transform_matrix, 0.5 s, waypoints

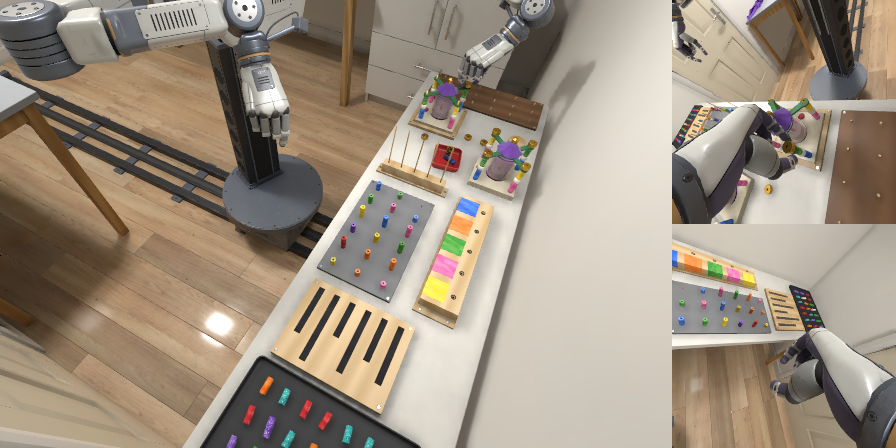R 485 -193 1009, 0 0 -100, 97 -26 0, 17, tips 15 24 125, 15 69 126, 6 43 74, -10 40 66, -22 39 60. L 514 425 920, -1 1 -100, 40 92 1, 15, tips 16 -26 124, 15 -67 125, 7 -44 66, -10 -42 58, -22 -41 52. Base. Camera 1014 -471 1517, -44 38 -81, 61 79 4
right matrix: 0.257 0.966 0.002 0.485 0.966 -0.257 0.005 -0.193 0.005 0.000 -1.000 1.009; gripper: 0.017; thumb: 0.015 0.024 0.125; index: 0.015 0.069 0.126; middle: 0.006 0.043 0.074; ring: -0.010 0.040 0.066; little: -0.022 0.039 0.060
left matrix: -0.915 0.403 -0.006 0.514 0.403 0.915 0.009 0.425 0.009 0.006 -1.000 0.920; gripper: 0.015; thumb: 0.016 -0.026 0.124; index: 0.015 -0.067 0.125; middle: 0.007 -0.044 0.066; ring: -0.010 -0.042 0.058; little: -0.022 -0.041 0.052
base: 0.000 0.000 0.000

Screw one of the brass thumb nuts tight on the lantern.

right matrix: 0.257 0.966 0.002 0.485 0.966 -0.257 0.004 -0.193 0.005 0.001 -1.000 1.010; gripper: 0.018; ring: -0.010 0.041 0.066; little: -0.021 0.039 0.059
left matrix: -0.793 -0.609 -0.001 0.513 -0.609 0.793 0.006 0.425 -0.003 0.005 -1.000 0.923; gripper: 0.016; thumb: 0.016 -0.025 0.124; middle: 0.007 -0.045 0.071; ring: -0.010 -0.039 0.064; little: -0.021 -0.040 0.059
